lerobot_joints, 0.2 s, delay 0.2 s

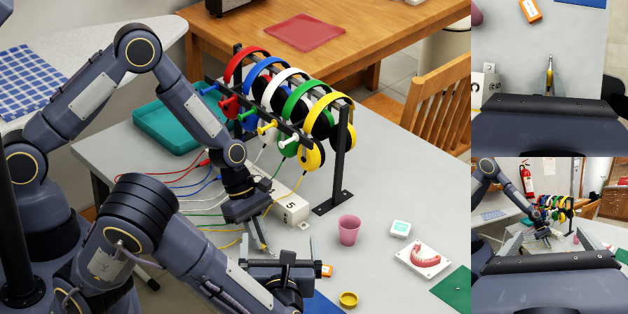R joints 68 13 18 112 60 89 41, 376 -311 305, 52 85 -7, 86 -52 0, 110. L joints -16 58 -2 94 25 22 93, 504 -43 23, 10 -49 -87, -98 -21 0, 11. Torso joints 481. Camera -191 -1159 1275, 39 69 -61, 87 -50 -1
{"right_j1.pos": 68.3, "right_j2.pos": 13.4, "right_j3.pos": 17.6, "right_j4.pos": 112.4, "right_j5.pos": 59.6, "right_j6.pos": 89.3, "right_j7.pos": 41.2, "right_grip.pos": 100, "left_j1.pos": -15.9, "left_j2.pos": 58.3, "left_j3.pos": -2.1, "left_j4.pos": 93.9, "left_j5.pos": 25.4, "left_j6.pos": 21.7, "left_j7.pos": 92.7, "left_grip.pos": 10, "t1.pos": 481.2}

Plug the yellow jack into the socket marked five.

{"right_j1.pos": 68.3, "right_j2.pos": 13.4, "right_j3.pos": 17.6, "right_j4.pos": 112.4, "right_j5.pos": 59.6, "right_j6.pos": 89.3, "right_j7.pos": 41.2, "right_grip.pos": 100, "left_j1.pos": -17.2, "left_j2.pos": 55.2, "left_j3.pos": -2.3, "left_j4.pos": 99.3, "left_j5.pos": 32.9, "left_j6.pos": 13.4, "left_j7.pos": 100.4, "left_grip.pos": 0, "t1.pos": 481.2}
